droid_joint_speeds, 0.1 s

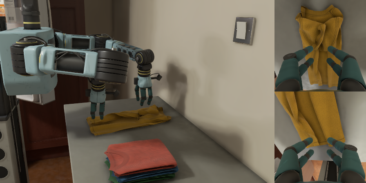R joints 90 33 -107 131 -104 61 20, 295 -7 859, -1 28 -96, -17 -95 -28, 36, tips 19 -26 131, 19 26 131, -19 26 131, -19 -26 131. L joints 86 15 -93 76 -98 90 -22, 522 55 883, 3 12 -99, 11 -99 -12, 36, tips 19 26 131, 19 -26 131, -19 -26 131, -19 26 131. Torso joints 665. Base. Camera 233 -1050 1292, 22 93 -30, 98 -22 2

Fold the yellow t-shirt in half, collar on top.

[0.08, 0.03, 0.08, 0.11, 0.09, 0.27, 0.62, 0.67, 0.000, 0.000, 0.000, 0.000, 0.000, 0.000, 0.000, 0.000, 0.000, 0.000, 0.000, 0.000, 0.02, 0.43, 0.10, 0.63, 0.08, 0.05, 0.75, 0.67, 0.000, 0.000, 0.000, 0.000, -0.010, 0.000, 0.000, 0.000, 0.000, 0.000, 0.000, 0.000, 0.000, 0.000, 0.000, 0.00]
